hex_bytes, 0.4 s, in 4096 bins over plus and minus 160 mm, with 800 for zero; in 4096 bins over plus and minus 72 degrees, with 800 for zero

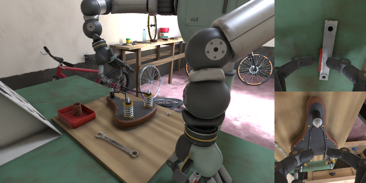R -96 235 650, 37 91 -20, 60 -7 80, 21, tips 0 -20 129, 23 103 129, 0 18 130, -23 102 129. L 128 354 248, 3 100 -3, -72 4 70, 19, tips 0 19 129, 23 -100 131, 0 -17 131, -23 -101 130. Base. Camera 368, 0 40 92, 100 0 0

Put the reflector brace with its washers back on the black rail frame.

800800800800800800D598008008008008008008008008008008008008038028067FA8007EBF588007CF801800800800800845801800800800800800800
